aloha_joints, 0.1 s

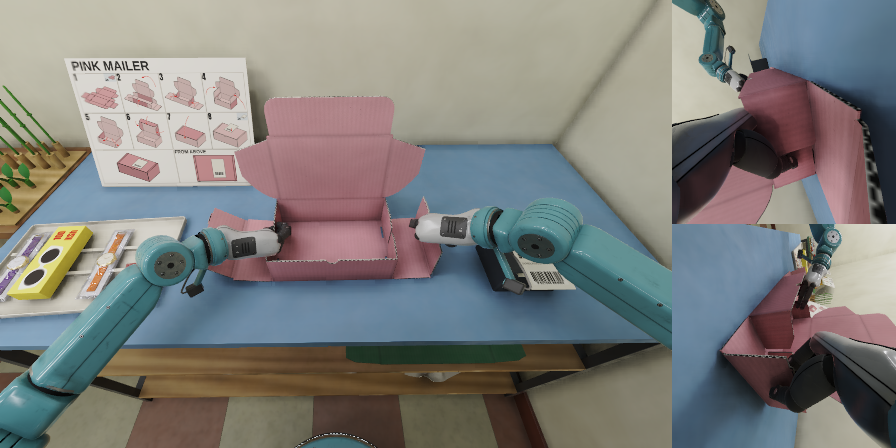R joints 41 53 -42 118 55 -46 -44, 535 -183 58, 60 -4 -80, 15 99 6, 0, tips 14 31 123, 21 42 123, 4 46 123. L joints 24 34 -25 111 63 -39 -94, 556 128 44, 85 -15 -51, 13 99 -8, 0, tips 17 -40 124, 22 -51 125, 6 -52 125. Torso joints 214. Base. Head 0 50. Camera 185 -1 503, 64 0 -76, 0 -100 0
[0.412, 0.585, -0.437, 1.931, 1.099, -0.681, -1.644, 0.00, 0.017, -0.040, 0.124, 0.022, -0.051, 0.125, 0.006, -0.052, 0.125, 0.722, 0.920, -0.736, 2.058, 0.959, -0.806, -0.765, 0.00, 0.014, 0.031, 0.123, 0.021, 0.042, 0.123, 0.004, 0.046, 0.123, 0.214, 0.000, 0.000, 0.000, 0.000, 0.871]

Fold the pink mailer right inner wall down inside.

[0.386, 0.586, -0.446, 1.923, 1.109, -0.630, -1.707, 0.00, 0.019, -0.070, 0.109, 0.019, -0.031, 0.115, 0.005, -0.043, 0.120, 0.763, 0.887, -0.765, 2.055, 0.935, -0.879, -0.766, 0.00, 0.018, 0.057, 0.114, 0.018, 0.027, 0.114, 0.005, 0.038, 0.119, 0.213, 0.000, 0.000, 0.000, 0.002, 0.870]
